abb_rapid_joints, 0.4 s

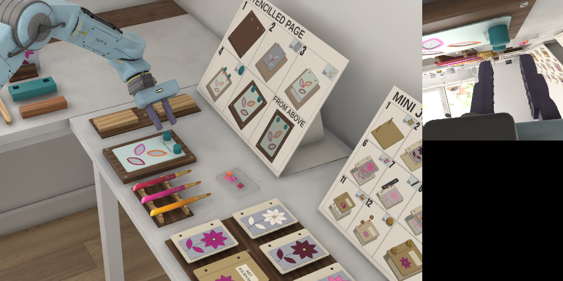R joints -25 54 -2 75 -73 90 -73, 648 107 60, 7 -75 -66, 100 6 4, 26. Torso joints 446. Camera 87 -1064 935, 42 70 -58, 86 -50 2
MoveAbsJ [-24.8,54.3,-2.1,75.2,-72.6,89.8,-73.0], vmax, fine, tool0;
g_MoveTo 26.5;
Set_torso [445.9];

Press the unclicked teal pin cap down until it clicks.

MoveAbsJ [-21.4,54.0,-0.3,71.5,-65.5,91.8,-66.6], vmax, fine, tool0;
